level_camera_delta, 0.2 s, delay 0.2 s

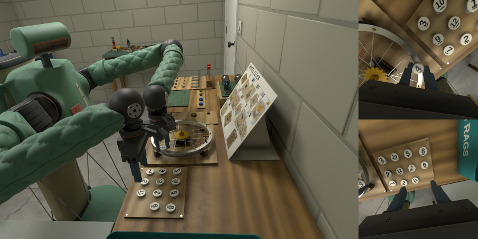R -150 431 499, 0 100 0, -8 0 -100, 62. L -107 500 703, 0 100 0, -91 0 -42, 28. Base. Camera 559, -4 48 88, 100 8 0

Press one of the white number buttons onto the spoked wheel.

R501500500 L501501499500500500490 B500500500
